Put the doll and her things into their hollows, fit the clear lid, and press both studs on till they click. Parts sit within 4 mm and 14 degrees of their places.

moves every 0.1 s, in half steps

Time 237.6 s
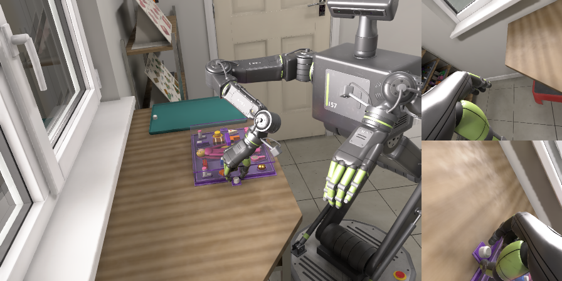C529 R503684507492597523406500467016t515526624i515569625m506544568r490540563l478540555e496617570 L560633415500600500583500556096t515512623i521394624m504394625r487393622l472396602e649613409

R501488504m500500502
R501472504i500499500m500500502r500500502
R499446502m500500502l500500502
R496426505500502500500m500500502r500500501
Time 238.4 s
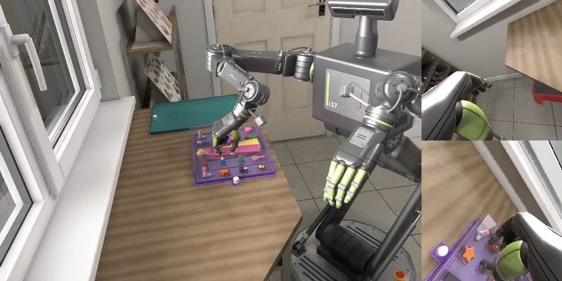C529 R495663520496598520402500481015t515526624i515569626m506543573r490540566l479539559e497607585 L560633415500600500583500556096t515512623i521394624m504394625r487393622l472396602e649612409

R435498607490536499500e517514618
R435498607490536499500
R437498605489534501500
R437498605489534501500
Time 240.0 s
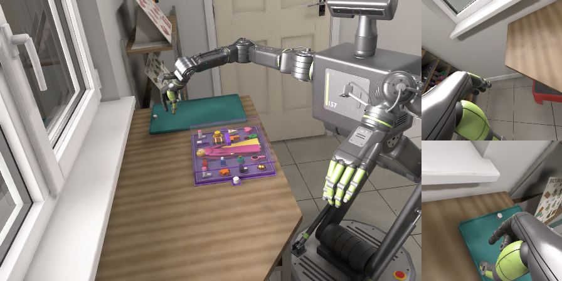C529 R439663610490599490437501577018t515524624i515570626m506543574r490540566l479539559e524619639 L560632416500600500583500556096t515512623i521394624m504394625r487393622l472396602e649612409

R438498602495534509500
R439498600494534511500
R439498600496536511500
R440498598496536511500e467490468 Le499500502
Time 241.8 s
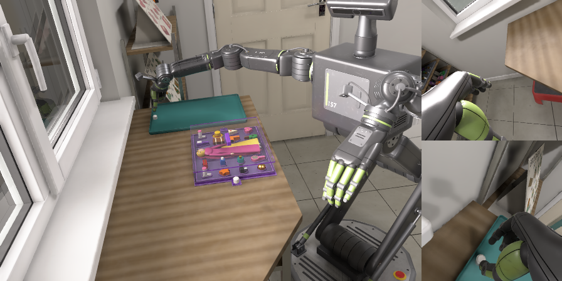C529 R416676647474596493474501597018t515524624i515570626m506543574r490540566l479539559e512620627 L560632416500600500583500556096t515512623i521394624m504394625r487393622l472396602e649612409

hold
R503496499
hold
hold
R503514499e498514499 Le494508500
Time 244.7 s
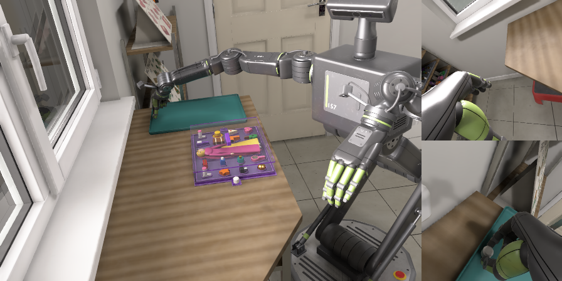C529 R416684646475596492475502597006t515532624i515561625m507544566r490541558l478540553e511625625 L560632416500600500583500556096t515512623i521394624m504394625r487393622l472396602e648613409

R515452494500492500500m500500497r500501498l500501498
R528442486500484500500
R553458474500470500500
R574480462500456500500m500501498r500501499l500501499
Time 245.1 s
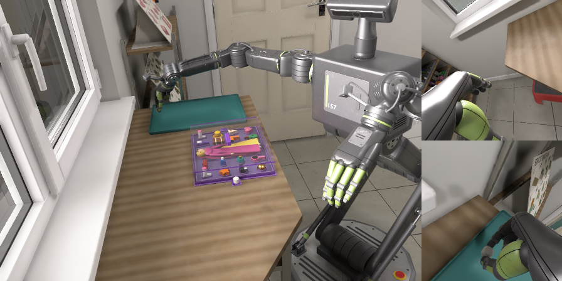C529 R426675641477596487455501589006t515532624i515561625m507544564r490542557l478541551e525622640 L560632416500600500583500556096t515512623i521394624m504394625r487393622l472396602e648613409

R587492455499448502500
R594496447500444500500
R599498445500440500500e602514555
R599498445498440499500e600516546
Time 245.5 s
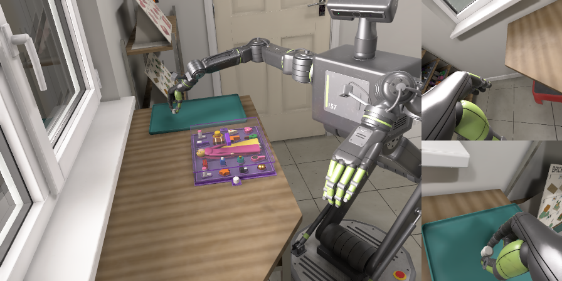C529 R444675631482596480425499566006t515532624i515561625m507545562r490542556l478542551e542624650 L560632416500600500583500556096t515512623i521394624m504394625r487393622l472396602e648614409

R599500445498440499500e597512537
R599500445499438497500e588512526
R597500444499438497500
R595500443498440499500
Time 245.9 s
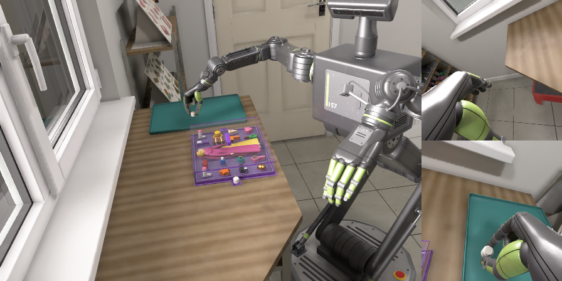C529 R466675619492596475404499528006t515532624i515561625m507545562r490542556l478542551e561626656 L560632416500600500583500556096t515512623i521394624m504394625r487393622l472396602e648613409

R597502444498440499500
R597498444498440499500e568504504
R591502448499444497500e560504503
R582506452499448497500e548502501
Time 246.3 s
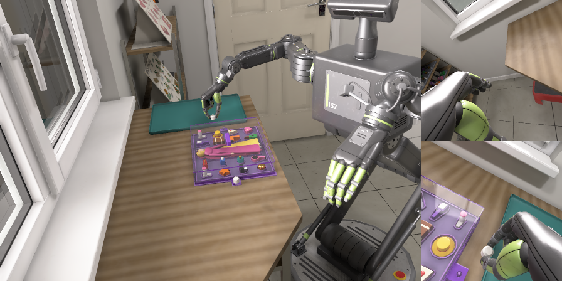C529 R487675607503597474401499486006t515532624i515561625m507545562r490542556l478542551e576626657 L560633416500600500583500556096t515512623i521394624m504394625r487393622l472396602e648613409

R565516463499458497500e532508498
R541524474498472499500
R522528484498484499500
R508522494
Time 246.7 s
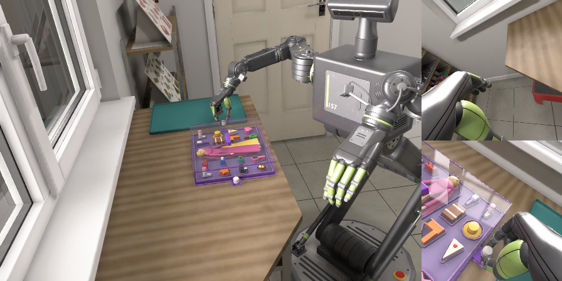C529 R495680602507596474405499468006t515532624i515561625m507545562r490542556l478542551e581628657 L560632416500600500583500556096t515512623i521394624m504394625r487393622l472396602e648613409

R501512498
hold
hold
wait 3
R496500501
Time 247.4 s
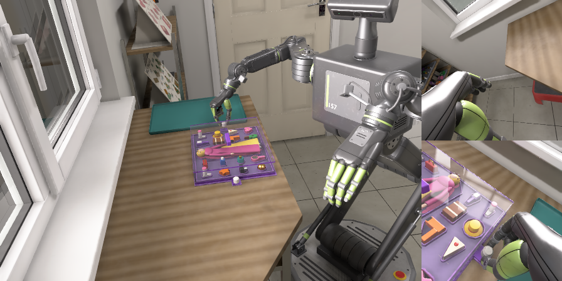C529 R495681602508596474405499468006t515532624i515561625m507545562r490542556l478542551e581628657 L560632416500600500583500556096t515512623i521394624m504394625r487393622l472396602e648613409

hold
R498500499
hold
hold
R501502498
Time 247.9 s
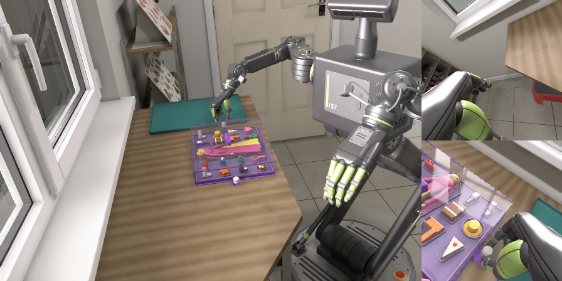C529 R494681603508596474405499468006t515532624i515561625m507545562r490542556l478542551e581628657 L560632416500600500583500556096t515512623i521394624m504394625r487393622l472396602e648613409

R501506498
R501508498
R501510498
R499510497
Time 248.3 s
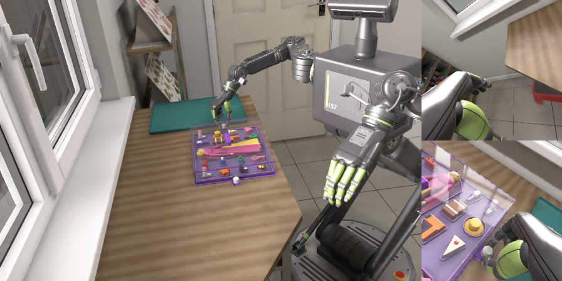C529 R495684602508596474405499468006t515532624i515561625m507545562r490542556l478542551e581628657 L560632416500600500583500556096t515512623i521394624m504394625r487393622l472396602e648613409

R498510499
R500510500t500508498i501492498r500501500
R501508498t500505499i501496499m500500501
Rt500503499i501496499m500500502r500500501l501500502
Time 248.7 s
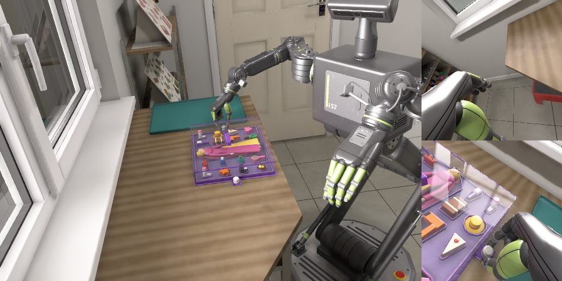C529 R494686602507596474405499468007t515532624i516562625m507545563r490543556l478542551e580628657 L560632416500600500583500556096t515512623i521394624m504394625r487393622l472396602e648613409

Rm500499503r500499502l501499502
Rt500505499i500495499
Rt500504499i500496499l500499501
Rt500503499i500497499
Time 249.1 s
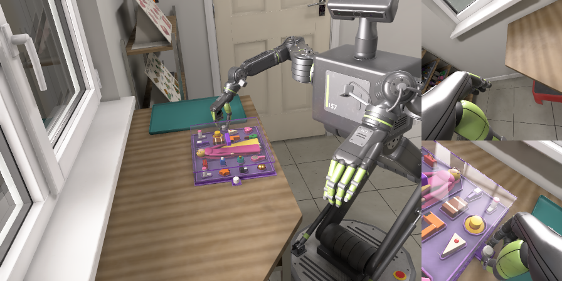C529 R494685602507596474405499468007t515531624i515562625m507544565r490542558l478540553e580628657 L560632416500600500583500556096t515512623i521394624m504394625r487393622l472396602e648613409

Rt500501500i500499500
Rt500499500i500501500l500501500
Rt500497500i500503500m500500499
Rt500495500i500504500
Rt500496500
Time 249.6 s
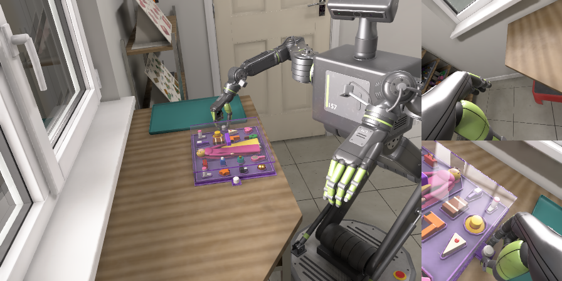C529 R495686602508596474405499468011t515528624i515565625m507544565r490542558l478541553e580628657 L560632416500600500583500556096t515512623i521394624m504394625r487393622l472396602e648614409

Ri500503500m500500502r500500502l500500502
Rr500498503l500500503
Rm499500506r500497504l501498504
R498492499m499500506r500498504l501499502
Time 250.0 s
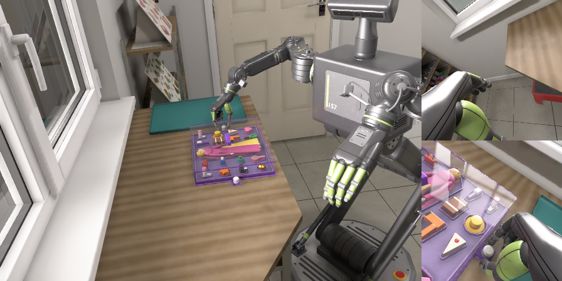C529 R494686602508596474405499468015t515526624i515568625m507544567r490540561l478541556e580628657 L560632416500600500583500556096t515512623i521394624m504394625r487393622l472396602e648613409

R500484500t500505500i500494500m500500507r500500505l501498504
R501478498t500502500i500498500m500500504
R501478498t501507499i501492498m500500501r500501501l500500501
R498484499t500503500i500494500m500500501r500501501l500500501e503508499
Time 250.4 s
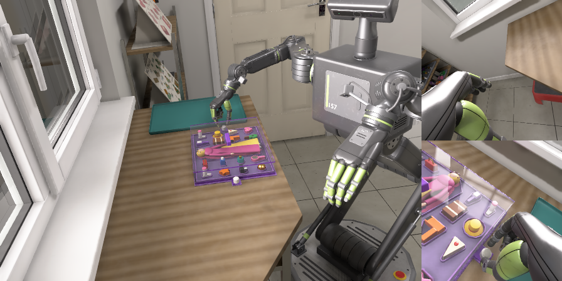C529 R495682602507596474405499468009t515530624i516564625m506543574r490540566l479539559e581627657 L560632416500600500583500556096t515512623i521394624m504394625r487393622l472396602e648613409

R500494500i500497500e503510499
Rt500502501i500498501e502500501
Rt499503500i500496500
Rt499504500i500495500
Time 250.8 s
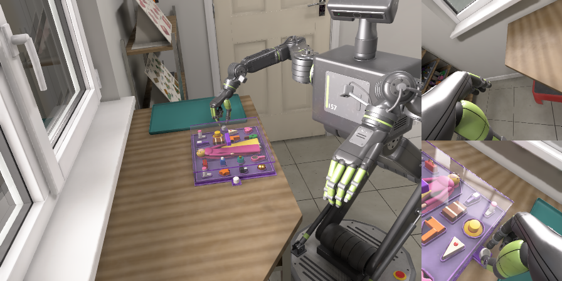C529 R495681602508596474405499468003t515533624i516559626m506543574r490541566l479539560e581628657 L560632416500600500583500556096t515512623i521394624m504394625r487393622l472396602e648614409

Rt500505500i501494500
Ri500495500
Rt500504500i500495500
Rt500505500
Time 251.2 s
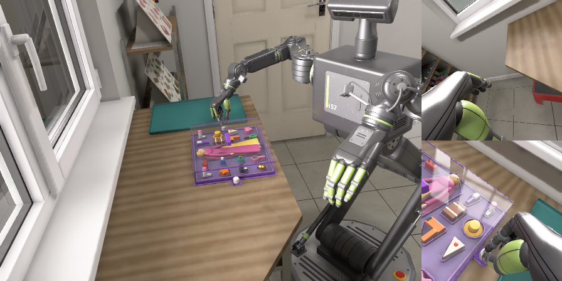C529 R495681602508596474405499468000t515538624i516553626m506543574r490541566l479539560e581628657 L560632416500600500583500556096t515512623i521394624m504394625r487393622l472396602e648614409

R499500497i500498499
R499504497t500504499i501495499r500500499l500500499
R498510499t501505499m500500498r500500498l500501498
R500514500t500505498
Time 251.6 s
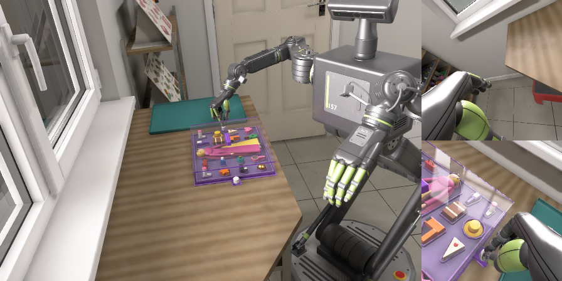C529 R494682602507596474405498468000t515539625i517550625m506543574r490541566l478539559e581628657 L560632416500600500583500556096t515512623i521394624m504394625r487393622l472396602e648614409

R502520501t501513496i502490496m500500497r500500497l500500498
R502528501t502518493i503483493m500500497r500500497l501500498
R502534501t501514495i502486494m500500497l501501498
R503540499t500510497i501491497m500500497r500500497l501501498
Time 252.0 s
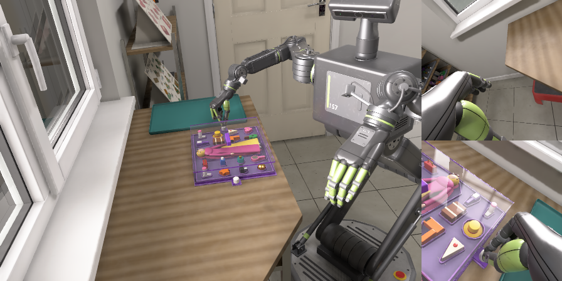C529 R494682602505596474405496468000t515539625i517549625m507543570r490541562l479540556e581628657 L561632415500600500583500556096t515512623i521394624m504394625r487393622l472396602e648614409

R502544501r499501498l500500498
R504546501l500500499
R504542501
R504532501
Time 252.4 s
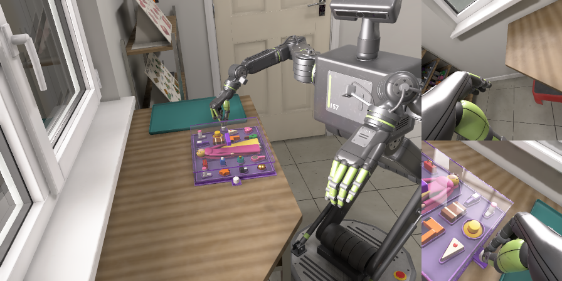C529 R494682602505596474405496468000t515538625i517548625m507543568r490541560l479540555e580628657 L561632415500600500583500556096t515512623i521394624m504394625r487393622l472396602e648614409

R504518501e507508498
R504506501e509508499
R504496501t501510497r500500501e508496501
R504494499t500505498i500499499m500500502r500500502l500500501e506500500
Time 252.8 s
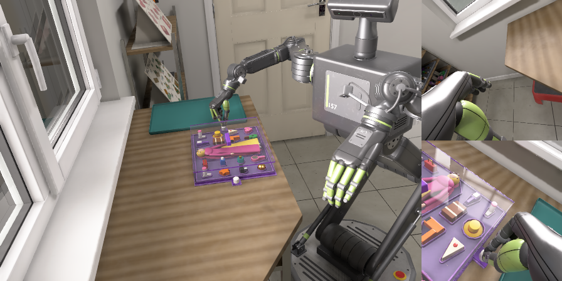C529 R494682602508596474405499468000t515539625i517549625m507543568r490541561l479540555e581628657 L560633416500600500583500556096t515512623i521394624m504394625r487393622l472396602e648614409

Rt500494499i499510501m500500504l501499503e504502499
Rt500487499i498518500m500500505r500500502
Rt500486500m500500504r500500502l500499503
Rr500500502
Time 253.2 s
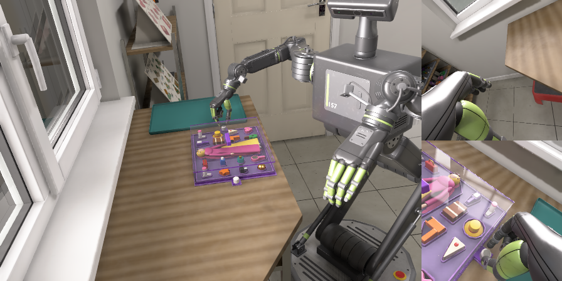C529 R495682602508596474405499468010t515529624i515564625m507543573r490541563l479539558e581628657 L560632416500600500583500556096t515512623i521394624m504394625r487393622l472396602e649613409

Rr500500502l500500502
hold
R500500500i500501500r500499501
R498510499r500499501
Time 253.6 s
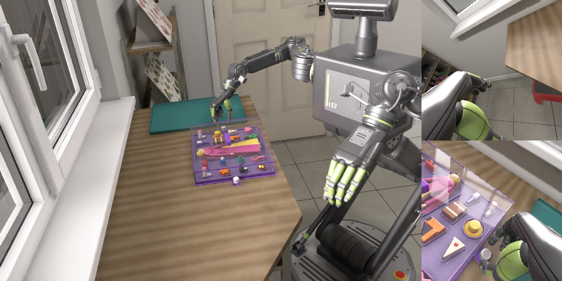C529 R495681602507596474405499468016t515525624i515568625m507543574r490541565l479539560e581628657 L560632416500600500583500556096t515512623i521394624m504394625r487393622l472396602e649613409

R498518499
R499516497
R501512498
hold
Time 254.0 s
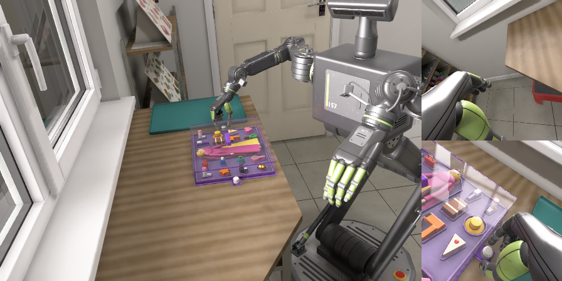C529 R494685602508596474405499468016t515525624i515568625m507543574r490540566l479539560e581629657 L560632416500600500583500556096t515512623i521394624m504394625r487393622l472396602e649613409

hold
hold
Rt500505500i500496500
hold
Rt500505500i500496500
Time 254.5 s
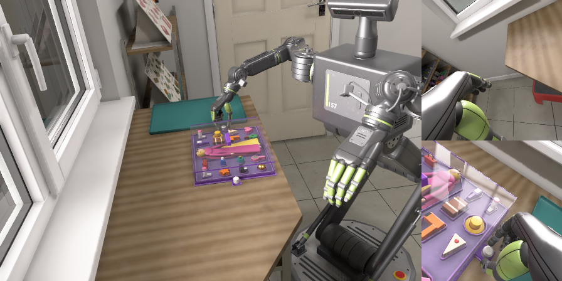C529 R494685602508596474405499468011t515529624i515565625m507543574r490540566l479539560e581629657 L560632416500600500583500556096t515512623i521394624m504394625r487393622l472396602e649613409

Rt500504500i500495500
Rt500504500
Rt500504500
Rt501503499i501496499
Rt501509497i502490497m500500498r500501498l500500498
Rt502515495i503484495m500500497r500500497l501500497
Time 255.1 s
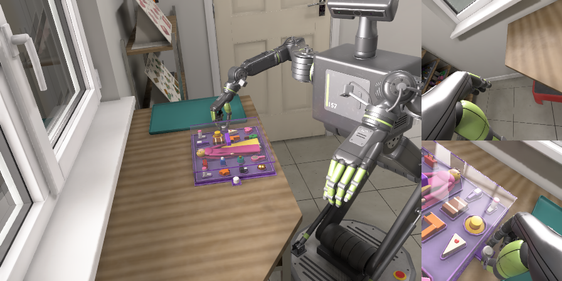C529 R494685602508596474405499468006t515532624i516562626m507543574r490540566l479539559e581629657 L560632416500600500583500556096t515512623i521394624m504394625r487393622l472396602e649613409

Rt502516495i503483494m500500497r500500497
Rt501516495i502483494m500500497r500500497l501501497
R499494497m500500497r500500497
R499492497t502516495m500500497r500500497l500500498
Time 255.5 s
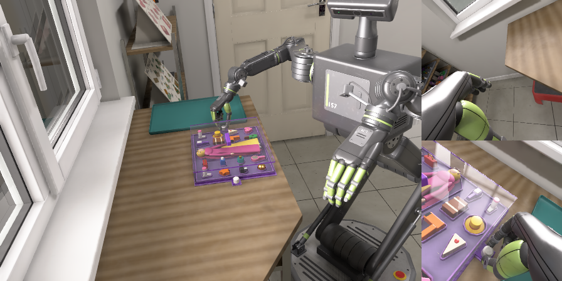C529 R494685602508596474405499468005t515532624i515561625m507544570r490540562l479540556e580629657 L560632416500600500583500556096t515512623i521394624m504394625r487393622l472396602e649613409

Rm500500497r500500497l500500498
R500494500
Rm500500497r500501497l500501498
hold
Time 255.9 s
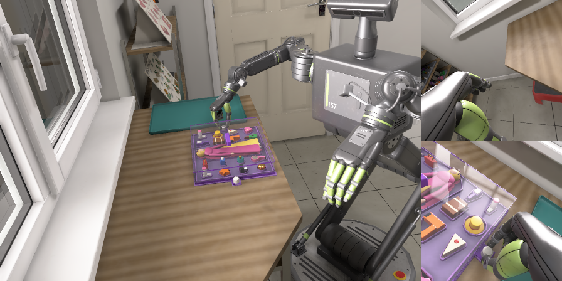C529 R494685602508596474405499468005t515532624i515561625m507544566r490540558l479540553e581628657 L560632416500600500583500556096t515512623i521394624m504394625r487393622l472396602e649613409

Rt501509498i501492498m500500499r500500499
Rt499500500i500499500m500500502r500499501l500499501
Rt500498500i500502500m500500502
Rt500496500i500504500r500500501
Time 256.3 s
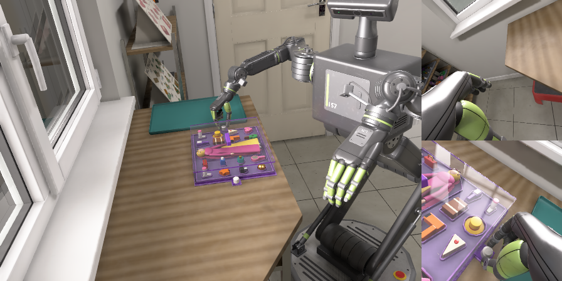C529 R494684602507596474405499468008t514530625i515563626m507544567r490540558l478540553e581628657 L560632416500600500583500556096t515512623i521394624m504394625r487393622l472396602e649613409

Rt501495499i500505499m500500502r500500502l500500502
Rl501500504
Rt500497500m500500502r500501504
Rm499500502r500500504l501499504
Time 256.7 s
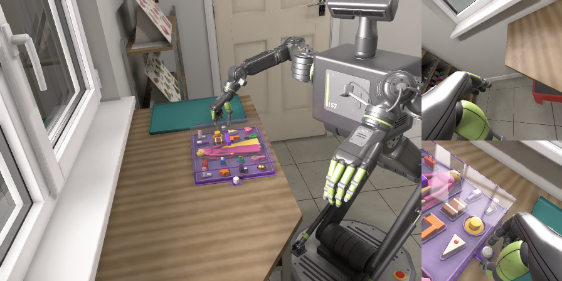C529 R494684602507596474405499468015t515526624i515568625m507544569r490540562l479540557e581628657 L560632416500600500583500556096t515512623i521394624m504394625r487393622l472396602e649613409

R501496498t500498501i500501501m499500502r500500504l500500502
R501490498t500499500m500500502l500500502
R500476500i500501500m500500502r500500502l500500501
R500460500m500500502
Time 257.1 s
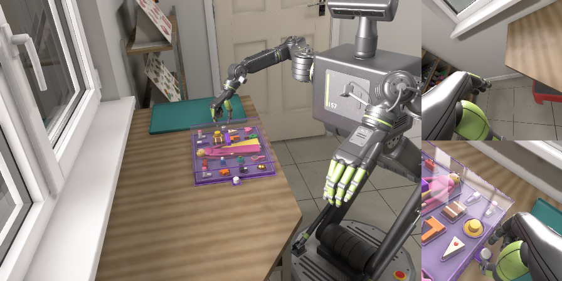C529 R495681602507596474405499468017t515524624i515569625m506543572r490540565l479539560e581628657 L560632416500600500583500556096t515512623i521394624m504394625r487393622l472396602e649613409

R501446498t500489500i500511500m500500502
R503434497t500485500i499515500m500500502e506498500
R520428492m500500502
R541426486i500506500
